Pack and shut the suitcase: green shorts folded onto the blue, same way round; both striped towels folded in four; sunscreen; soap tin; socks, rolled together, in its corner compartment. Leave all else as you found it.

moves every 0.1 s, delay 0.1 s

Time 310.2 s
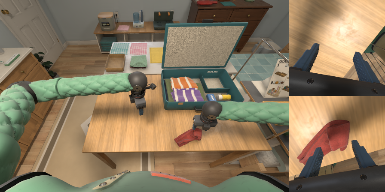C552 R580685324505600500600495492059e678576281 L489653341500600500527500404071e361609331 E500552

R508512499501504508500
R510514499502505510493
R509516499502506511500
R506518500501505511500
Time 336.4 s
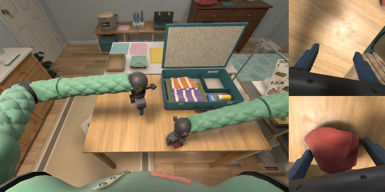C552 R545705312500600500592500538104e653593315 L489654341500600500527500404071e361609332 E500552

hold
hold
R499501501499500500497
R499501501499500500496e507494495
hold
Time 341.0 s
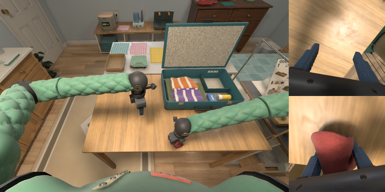C552 R545705312500600500592500538054e653592315 L489653341500600500527500404071e361609332 E500552

hold
hold
hold
R499501501499500499497
R499501501499500499496
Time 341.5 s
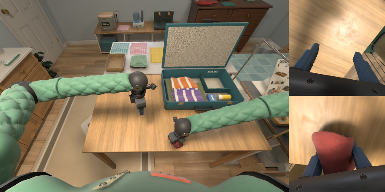C552 R545705312500600500592500538048e653592315 L489653341500600500527500404071e361609332 E500552

R499501501500500500500
R499501501500500500497
hold
R499501501500500500497
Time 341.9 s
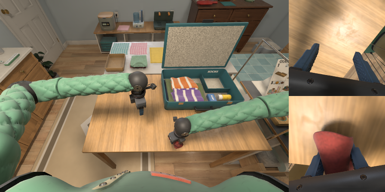C552 R545705312501600500592500538044e653592315 L489653341500600500527500404071e361609332 E500552

hold
hold
R499502500500500500497
hold
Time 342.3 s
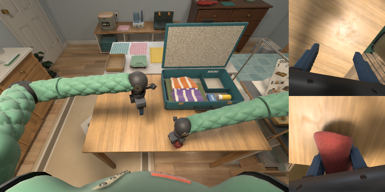C552 R545705312500600500592500538039e653592315 L489653341500600500527500404071e361609332 E500552

R499501501500500500497
hold
hold
hold
R499501501500500500497
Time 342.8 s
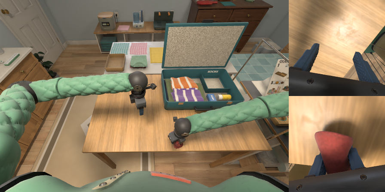C552 R545705312500600500592500539036e653592315 L489653341500600500527500404071e361609332 E500552

R499501501500500500496
hold
R499501501499500500497
hold
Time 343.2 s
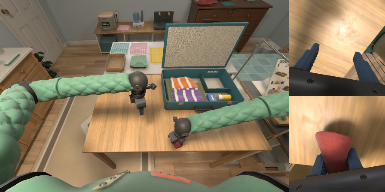C552 R545705312500600500592500539029e653592315 L489653341500600500527500404071e361609332 E500552

R499501501500500500497
hold
hold
R499502500500500499497
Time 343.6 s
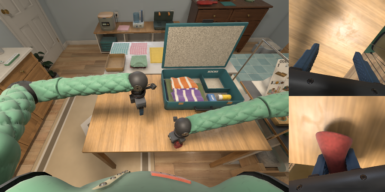C552 R545705312500600500592500539027e653592315 L489653341500600500527500404071e361609332 E500552

hold
hold
hold
R499501501
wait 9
R500494502
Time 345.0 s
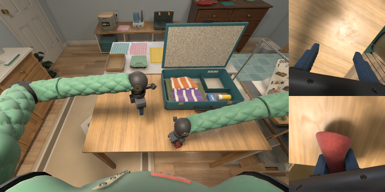C552 R545705312501600500592499539025e653592315 L489653341500600500527500404071e361609332 E500552

R500487502
R500483502500500500497
R501481503500500500496
R501480504500501500509
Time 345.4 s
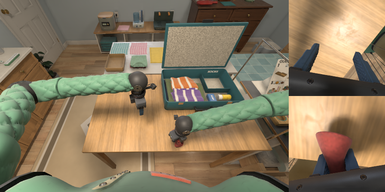C552 R545698312500600500592500539025e654590315 L489653341500600500527500404071e361609332 E500552

R502480504500501500497
R503480506
R504480507499501500500e515480487
R505480510
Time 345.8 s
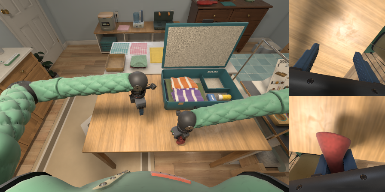C552 R547689314500600500593500538020e658584313 L489653341500600500527500404071e361609332 E500552

R506481510500501500500
R508483511
R508485511500501499500
R507487511
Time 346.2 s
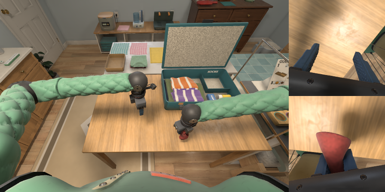C552 R550681318500600500593500536020e662577310 L489653341500600500527500404071e361609332 E500552

R506489510499501500500
R503494507
hold
R499501501
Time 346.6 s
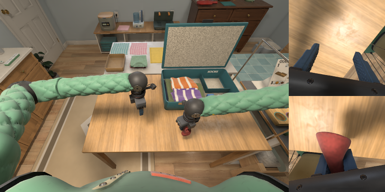C552 R553676322500600500594500535020e664573308 L489653341500600500527500404071e361609331 E500552

hold
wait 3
R505495508500504500500
R511489516500509500500
R515486520500511500500
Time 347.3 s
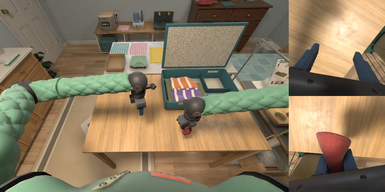C552 R555675324500600500595500531020e665572307 L489653341500600500527500404071e361609331 E500552

R516485520500511499500
R516484522500511499500e517483476
R516485522500511500500
R518485524500512500500
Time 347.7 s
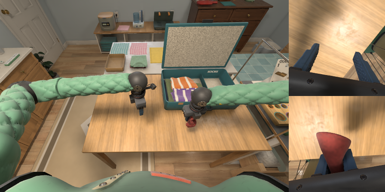C552 R562667333500600500599500515020e669567301 L489653341500600500527500404071e361609331 E500552

R519487525500513500500
R519489525500514500500
R520491526500514499500
R522494528500514499500
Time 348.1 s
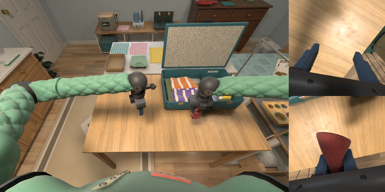C552 R571662343500600500600500494020e673562295 L489653341500600500527500404071e360609331 E500552

R523497529500514500500
R523500529500515500500e508496483
R524501531500515499500e507494487
R525501532500515499500
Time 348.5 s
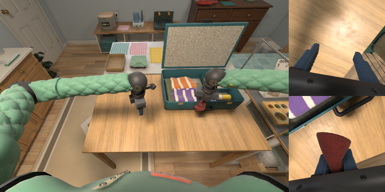C552 R581660355500600500596500473020e675560291 L488653341500600500527500404071e360608331 E500552

R525501532501516500500
R526501533501516500500
R526501532500516500500
R526501533500516500500
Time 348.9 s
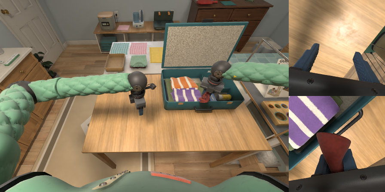C552 R593660369500600500587500451020e675559290 L488653340500600500527500404071e360608331 E500552

R526501533500516499500
R526501534500516499500e500499500
R527501534500516500500e500499500
R526500532501515500500e500500500
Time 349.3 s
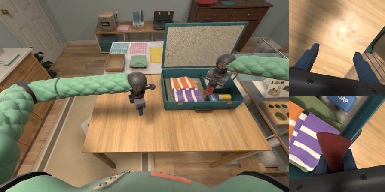C552 R605660383500600499572499431020e674559292 L488653340500600500527500404071e359609330 E500552

R526500531501516499500e499501502
R524500531500516499500
R524501530500515500500
R523501528501514500500
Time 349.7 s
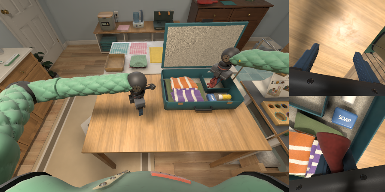C552 R616660397500600499554499416020e671559296 L488653340500600500527500404071e359608330 E500552

R522500529501514499500
R521503528500514499500
R520507525500513500500
R519510524501512500500
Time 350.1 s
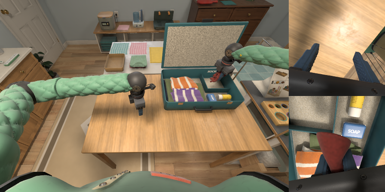C552 R626661409500600499535499406020e668560301 L487653340500600500527500404071e358608329 E500552

R519512523501511499500e491508513
R518514523501511499500
R516514521501511500500
R515515519500510500500
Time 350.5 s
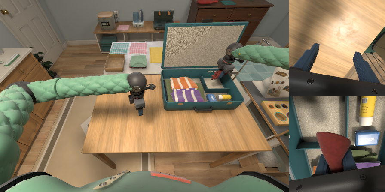C552 R635668420500600500518500402020e663563307 L487654340500600500527500404071e358608329 E500552

R515514518500509499500
R513514518501509499500
R512513515501509499500
R506507508
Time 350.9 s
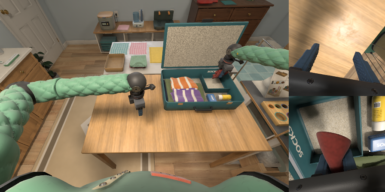C552 R642674428500600500503500400020e658567313 L487654339500600500527500404071e358608328 E500552

hold
hold
hold
R498499499
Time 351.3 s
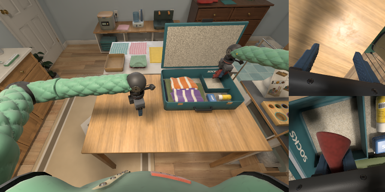C552 R643675429501600500501500400020e656569315 L487654339500600500527500404071e357608328 E500552

hold
R498499499
R498499499
hold
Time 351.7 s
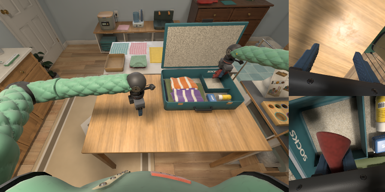C552 R643675430501600500501500400020e656569315 L487654339500600500527500404071e358608329 E500552

hold
R499505501
R499510503
R498513504
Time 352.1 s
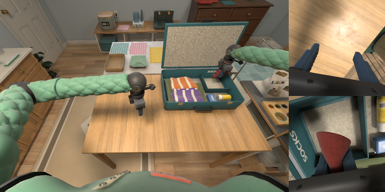C552 R643677431501600500501500400020e656569316 L487654340500600500527500404071e358608329 E500552

R499513504
R500515503
R499516503
R499516502
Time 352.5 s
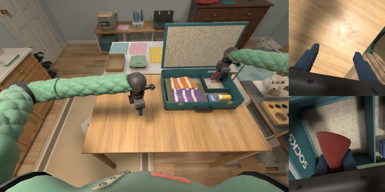C552 R643683433501600500501500400020e652573318 L487654339500600500527500404071e358608328 E500552

R499516501
R499517500
R498518499
R498517498e490516507
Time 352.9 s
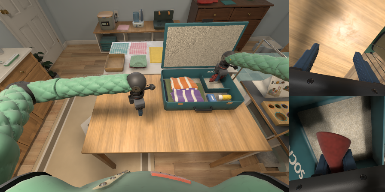C552 R643691433501600500501500400020e649577321 L487654339500600500527500404071e358608328 E500552

R499516498e490515507
R499515496
R498515495
R499512494
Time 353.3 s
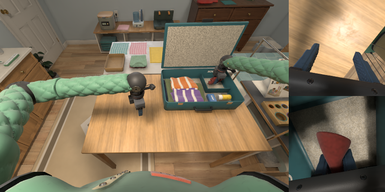C552 R643698433501600500501500400020e647580322 L487654339500600500527500404071e358608328 E500552

R499510494
R499505496
R498501498
hold
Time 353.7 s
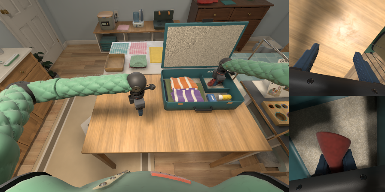C552 R643702431501600500501500400020e647583322 L487654339500600500527500404071e358608328 E500552

hold
hold
hold
R499499498
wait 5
